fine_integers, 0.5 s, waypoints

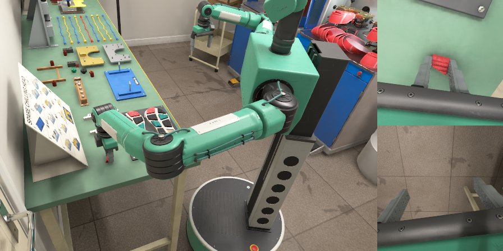R 344 -532 1053, 0 1 -100, 75 66 1, 110. L 645 231 878, 0 1 -100, -56 83 1, 28. Base. Camera 336 979 1700, 1 -77 -63, -99 -9 9
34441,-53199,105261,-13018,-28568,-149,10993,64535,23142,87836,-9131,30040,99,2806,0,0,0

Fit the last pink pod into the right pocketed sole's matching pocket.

34456,-53192,105263,-13019,-28571,-137,10993,64115,22889,90799,-8662,30142,44,1583,3,-2,3
